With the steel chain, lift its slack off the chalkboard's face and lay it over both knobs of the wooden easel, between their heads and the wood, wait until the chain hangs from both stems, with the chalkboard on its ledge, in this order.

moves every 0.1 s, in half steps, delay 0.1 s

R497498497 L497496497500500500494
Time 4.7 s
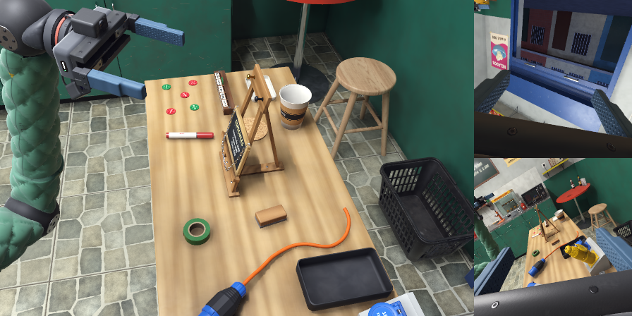C547 R571615230492507599597525506110e507678093 L474584365595507468532494595110e381698383

L495506503506500502500
L493524510515502505489
R499496497 L490546524523504507500
L486568537529504507490
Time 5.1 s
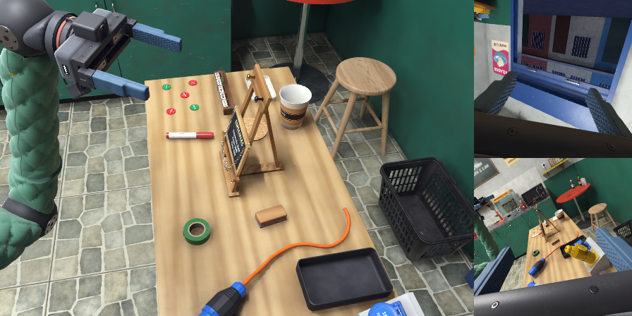C547 R571615230492507599597525506110e507678093 L473590368594513468534486593094e378700382

L483584547533504508500
L484590550534504511489
L486592550534504511500
L485592552534504511490
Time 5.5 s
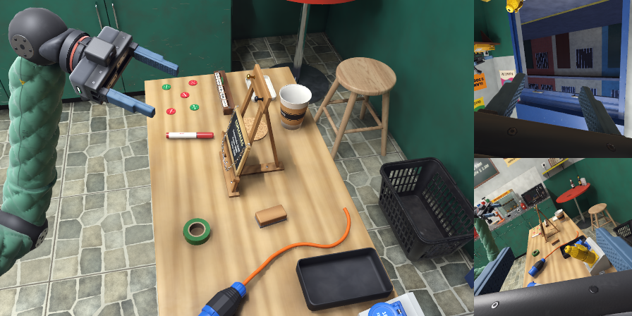C547 R571615230492507599597525506110e507678093 L470610379592527470538465586073e371709377

L488592551534504511500e467532479
L490592551532504510490e467528479
L492594552532502512500e464526480
L492592550534502511490
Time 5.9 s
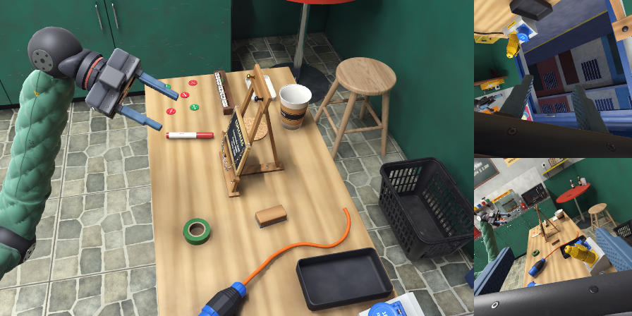C547 R571615230492507599597525506110e507678093 L468631391588541476544449574053e363716372

L496594551534504511500
L499592550532504510490
L503592549532504510500
L508592549534502511490
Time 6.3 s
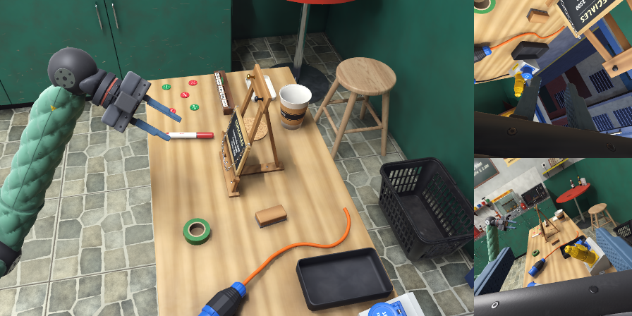C547 R571615230492507599597525506110e507678093 L468652402584552485551436558033e354720368

L512594548534502511500e471512486
L516596547534504511500e477512486
L521594545534504511500
L530590543535504509500
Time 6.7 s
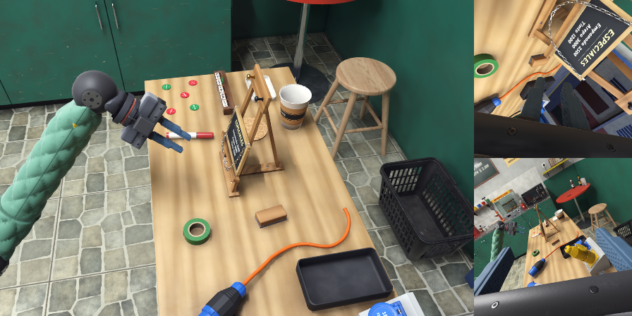C547 R571615230492507599597525506110e507678093 L472674413579562497558428539023e348722365

L536582537533502508500
L545576531533502508500e501496504
L543562524530502510500e506494508
L535542515527502509500e507490511
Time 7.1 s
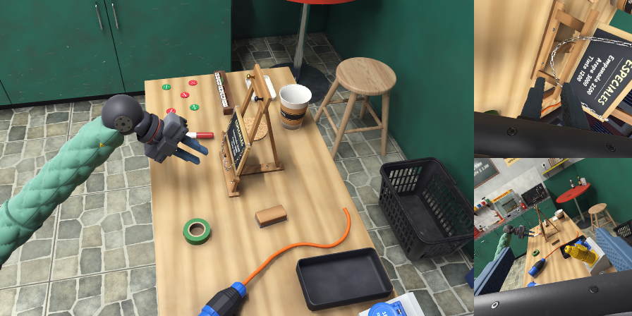C547 R571616230492507599597525506110e507679093 L481691420574566510564426520023e346722365

L519518506518502504500
L506502500
R497496497 L501496498502500501500
L499494497
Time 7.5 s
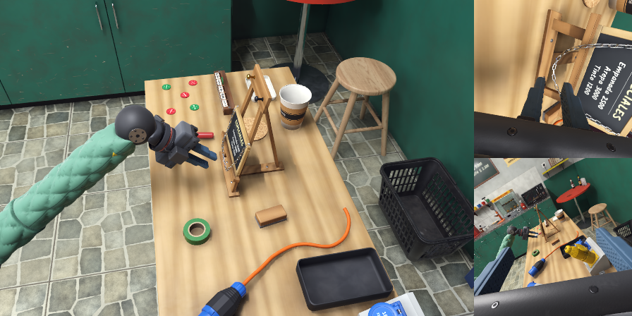C547 R571615230492507599597525506110e507678093 L483694422573567514566426513023e346721366

hold
hold
L499494497
L497492497
L497492497
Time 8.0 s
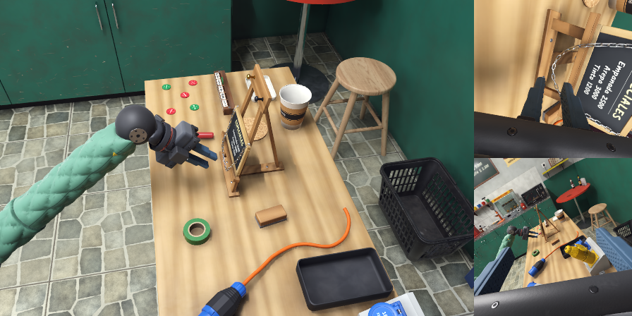C547 R571615230492507599597525506110e507678093 L483694422573567515566426513023e346721366

hold
L499494497
hold
L499496497
L508512501
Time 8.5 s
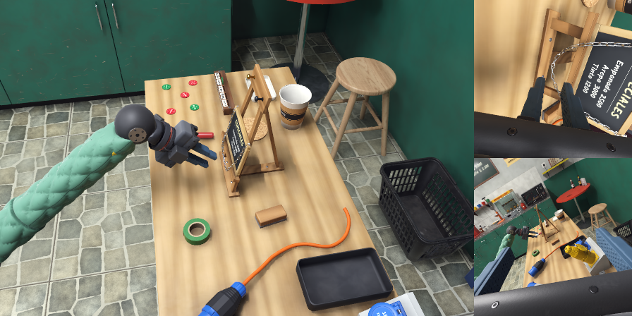C547 R571615230492507599597525506110e507678093 L483693421573567515566426513023e346721366

L519532506
L527536509
L530528505e528506498
L528518503
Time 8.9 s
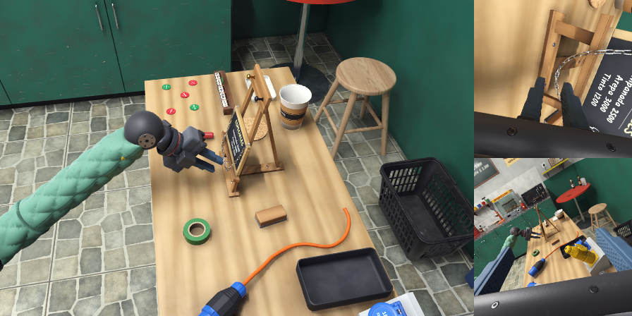C547 R571615230492507599597525506110e507678094 L489701423573567515566426513023e349722365

L525512502
L516508501
L510506501
hold
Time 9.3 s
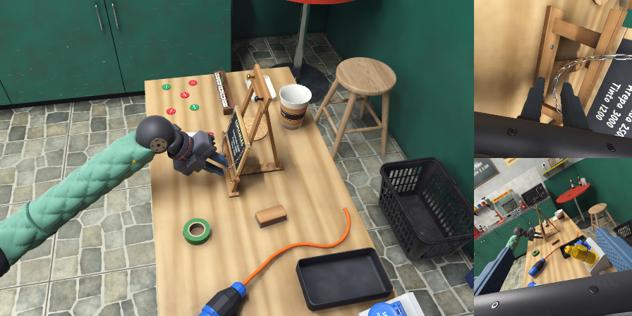C547 R571615230492507599597525506110e507678093 L493704424573567515566426513023e351722366

hold
L499496497500500500477
hold
hold
hold
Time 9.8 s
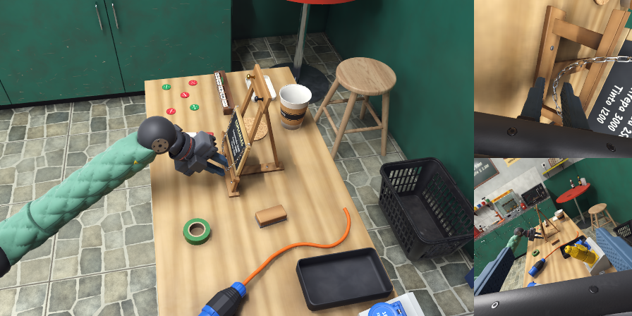C547 R571615230492507599597525506110e507678093 L493704424573567514566426513007e352722366

hold
hold
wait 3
L487484496
L475468494499500502500
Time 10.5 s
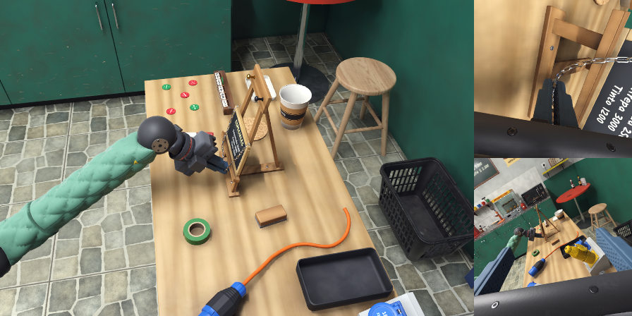C547 R571615230492507599597525506110e507678093 L493704424573567514566426513004e351722366

L464444493499500504500e493482515
L463426492498500506500e496472524
L474410496500500506500e509456537
L491402501500500506500e522442549
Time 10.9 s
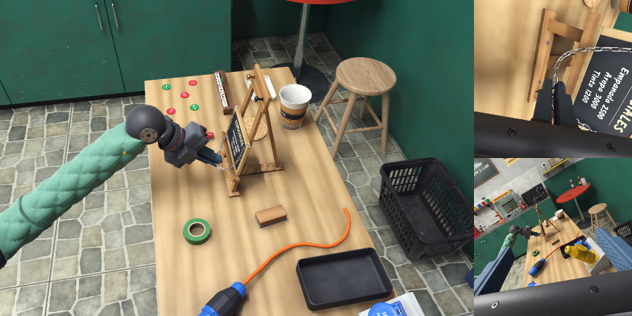C547 R571615230492507599597525506110e507678093 L486692423571569514568428514004e349716370

R499498497 L506398506498500506500e532430557
L516398509498500506500e538422558
L522398509500500506500e541416555
L525398508500500506500e542410553
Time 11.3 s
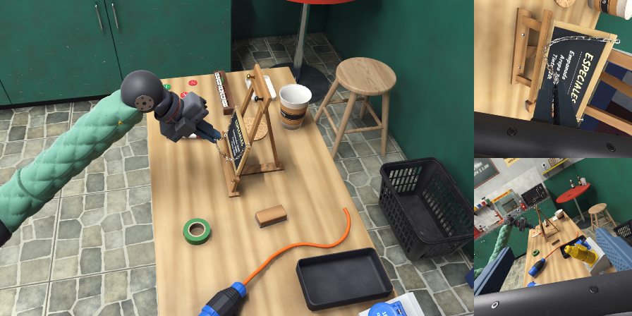C547 R571615230492507599597525506110e507678093 L489671425567573514571431514004e356700382

L527402509498500506500e540406551
L529402509498500506500e539402548
L523424505e531420535
L516444503499500502500e524442522
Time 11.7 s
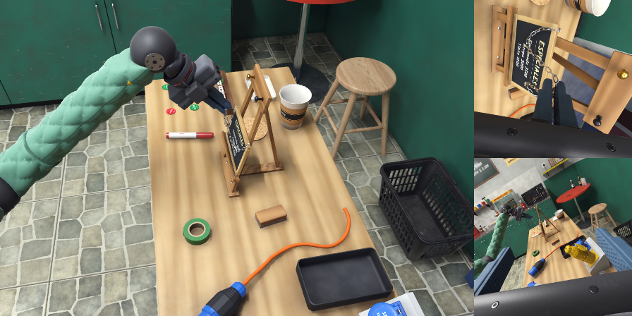C547 R571615230492507599597525506110e507678093 L495651427563576513575435515004e362681391

L506470502
L501486498
hold
hold
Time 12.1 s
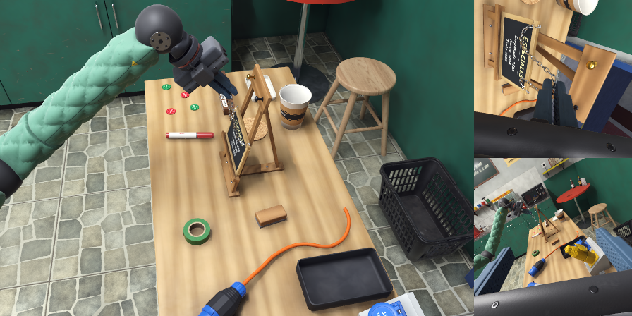C547 R571615230492507599597525506110e507678093 L497646428563577513575436515004e363677393

hold
hold
hold
hold
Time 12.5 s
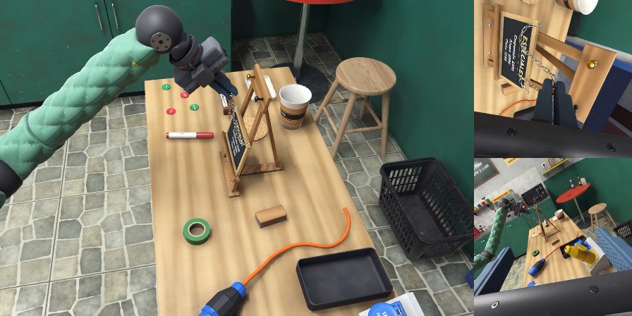C547 R571615230492507599597525506110e507678093 L497646428563577513575436515004e364677393

L497496497
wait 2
L505478510
L515462526
L521456534
L523462533
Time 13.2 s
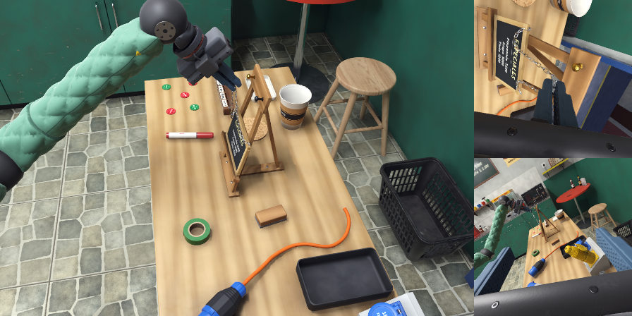C547 R571615230492507599597525506110e507678093 L500641433563577512575436515004e366670395

L524468524e540472507
L523478514
L521490507
L518498504
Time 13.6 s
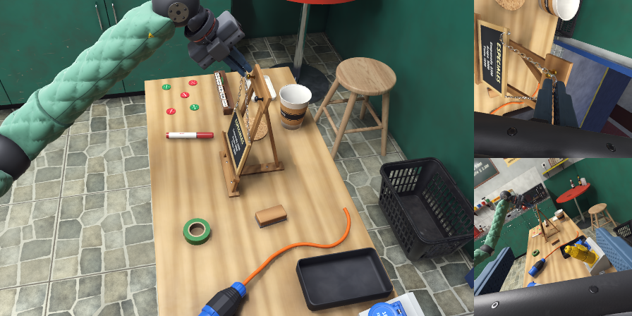C547 R571615230492507599597525506110e507678093 L505637437563577513575436515004e372665396

L518502497
L516500495
L511498487
L505498477
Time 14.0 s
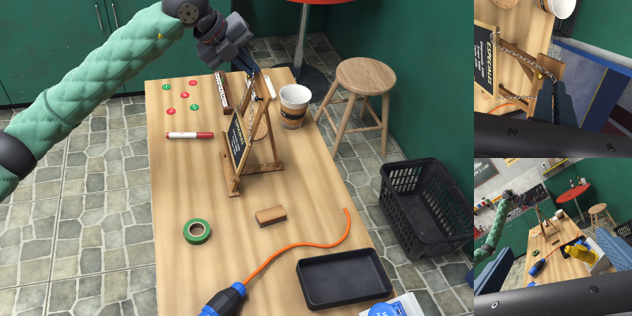C547 R571615230492507599597525506110e507678093 L509638436563577513575436515004e375665396

L496496465
L490494459e505512497
L484494459e501510498
L483494461e499510497
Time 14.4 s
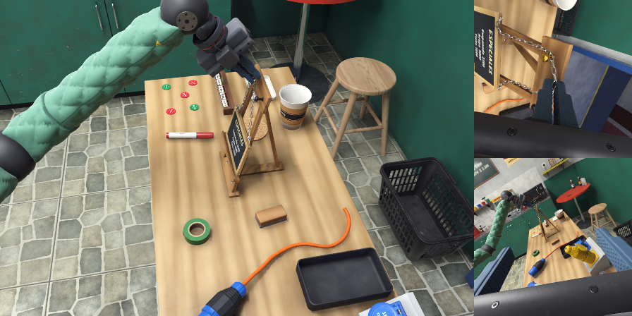C547 R571615230492507599597525506110e507678093 L508637429563577513575436515004e372667396

L486492464
L492492466
L500494473
L509496480
